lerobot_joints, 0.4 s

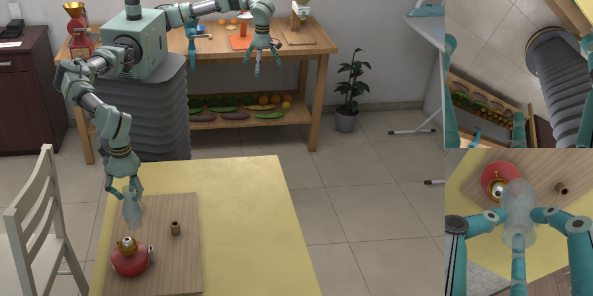R joints -2 106 -17 62 -95 96 82, 299 -739 266, 1 1 -100, 80 60 1, 32, tips 0 -24 146, 21 12 146, -22 12 146. L joints 105 21 -92 83 -115 116 -66, 537 83 336, 0 0 -100, 0 -100 0, 142, tips 0 82 147, 71 -41 147, -71 -41 147. Torso joints 427. Base. Camera 821 -1618 1107, -21 79 -57, 97 25 -1
{"right_j1.pos": -2.3, "right_j2.pos": 105.6, "right_j3.pos": -17.5, "right_j4.pos": 62.2, "right_j5.pos": -94.9, "right_j6.pos": 96.2, "right_j7.pos": 82.1, "right_grip.pos": 23, "right_thumb_x.pos": 0.0, "right_thumb_y.pos": -24.0, "right_thumb_z.pos": 145.7, "right_index_x.pos": 20.6, "right_index_y.pos": 11.9, "right_index_z.pos": 146.2, "right_middle_x.pos": -21.6, "right_middle_y.pos": 11.8, "right_middle_z.pos": 146.0, "left_j1.pos": 105.3, "left_j2.pos": 20.7, "left_j3.pos": -92.2, "left_j4.pos": 83.2, "left_j5.pos": -115.2, "left_j6.pos": 116.4, "left_j7.pos": -66.1, "left_grip.pos": 100, "left_thumb_x.pos": 0.0, "left_thumb_y.pos": 82.0, "left_thumb_z.pos": 146.6, "left_index_x.pos": 71.1, "left_index_y.pos": -41.0, "left_index_z.pos": 146.5, "left_middle_x.pos": -71.1, "left_middle_y.pos": -41.0, "left_middle_z.pos": 146.5, "t1.pos": 426.8, "forward.pos": 0.0, "left.pos": 0.0, "turn_left.pos": 0.0}

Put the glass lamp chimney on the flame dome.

{"right_j1.pos": -28.0, "right_j2.pos": 105.5, "right_j3.pos": 0.9, "right_j4.pos": 42.5, "right_j5.pos": -90.3, "right_j6.pos": 98.5, "right_j7.pos": 67.5, "right_grip.pos": 12, "right_thumb_x.pos": 0.0, "right_thumb_y.pos": -12.3, "right_thumb_z.pos": 140.8, "right_index_x.pos": 4.9, "right_index_y.pos": 3.6, "right_index_z.pos": 138.3, "right_middle_x.pos": -6.5, "right_middle_y.pos": 3.9, "right_middle_z.pos": 139.0, "left_j1.pos": 105.3, "left_j2.pos": 20.8, "left_j3.pos": -92.2, "left_j4.pos": 83.3, "left_j5.pos": -115.1, "left_j6.pos": 116.4, "left_j7.pos": -66.1, "left_grip.pos": 100, "left_thumb_x.pos": 0.0, "left_thumb_y.pos": 82.0, "left_thumb_z.pos": 146.6, "left_index_x.pos": 71.1, "left_index_y.pos": -41.0, "left_index_z.pos": 146.5, "left_middle_x.pos": -71.1, "left_middle_y.pos": -41.0, "left_middle_z.pos": 146.5, "t1.pos": 427.1, "forward.pos": 0.0, "left.pos": 0.0, "turn_left.pos": 0.0}
